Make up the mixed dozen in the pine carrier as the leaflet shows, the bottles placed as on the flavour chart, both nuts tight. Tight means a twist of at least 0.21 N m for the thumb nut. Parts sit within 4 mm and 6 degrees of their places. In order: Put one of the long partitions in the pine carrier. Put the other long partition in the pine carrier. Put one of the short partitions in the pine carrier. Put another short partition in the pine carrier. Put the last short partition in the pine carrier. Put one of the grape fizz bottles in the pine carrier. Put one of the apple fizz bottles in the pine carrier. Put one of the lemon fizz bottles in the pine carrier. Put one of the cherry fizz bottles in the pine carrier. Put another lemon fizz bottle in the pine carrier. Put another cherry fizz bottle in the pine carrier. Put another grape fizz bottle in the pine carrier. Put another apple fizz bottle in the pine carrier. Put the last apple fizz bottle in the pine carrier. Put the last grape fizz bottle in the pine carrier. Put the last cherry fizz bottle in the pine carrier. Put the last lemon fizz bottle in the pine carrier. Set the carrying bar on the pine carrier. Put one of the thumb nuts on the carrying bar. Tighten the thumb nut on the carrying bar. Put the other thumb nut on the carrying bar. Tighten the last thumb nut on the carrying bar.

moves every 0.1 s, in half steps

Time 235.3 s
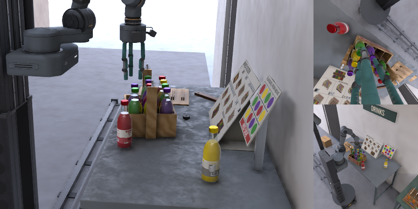C518 R478601661501600501404500529050e442483678

R480502370e511504436
R478510377e517506430
R479516389
R482522409497500500500
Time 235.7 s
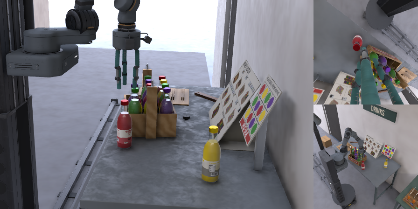C518 R474603635500600501404500529050e446484663

R488524431
R493520458
R497514480
R498508493
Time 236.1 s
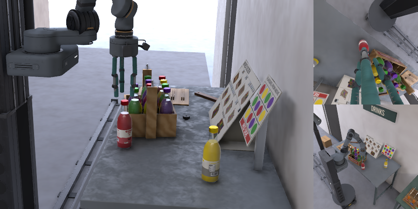C518 R472607627500600501404500529050e449486654

hold
hold
R500502500
R501518501
R501534501
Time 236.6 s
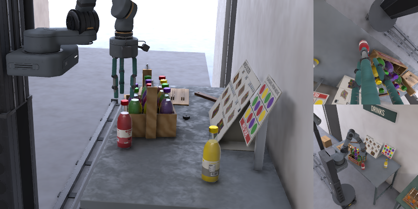C518 R472608627500600500404500529050e450487653

R503544500
R504546501
R504536501
R503522500
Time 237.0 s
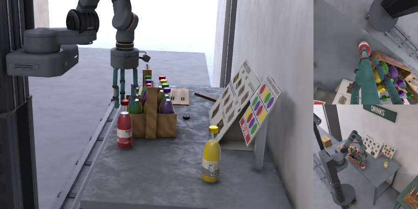C518 R473618627500600500404500529050e455492647

hold
hold
hold
hold
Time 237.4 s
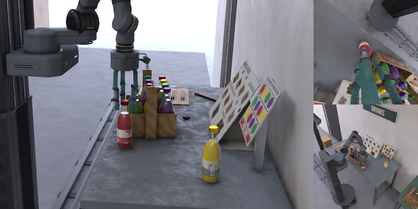C518 R473619627500600500404500529050e456492646

R500500500500500500460
R500500500500500500460
R500500500500500500460
R500500500500500500460
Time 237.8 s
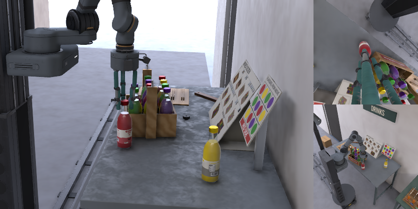C518 R473619627500600500404500529038e456492647

R500500500500500500462
hold
hold
hold
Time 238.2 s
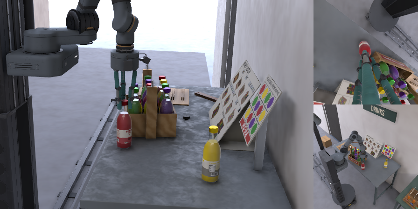C518 R473619627500600500404500529029e456492646

R499488499
R499466499
R500438500
R501416501
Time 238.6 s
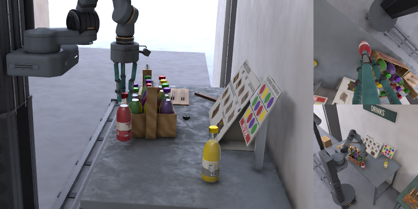C518 R473610627500600500404500529029e452489651

R502398507
R503388514
R504388528
R505392547
